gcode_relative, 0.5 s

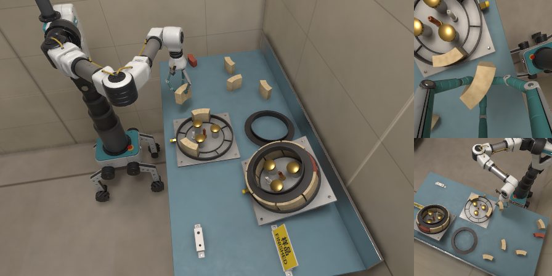R 492 -196 171, 0 1 -100, -62 79 0, 36, tips 0 -28 199, 20 11 198, -19 11 198. Base. Camera 465 -1252 1086, 8 62 -78, 98 -18 -4

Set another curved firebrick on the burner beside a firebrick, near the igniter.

G91 G1 X-6.5 Y-86.0 Z-16.4 A0.2 B0.1 C4.0 S20.6
M100 (index) 1.2 0.2 0.9
M100 (middle) -1.1 -0.7 0.4
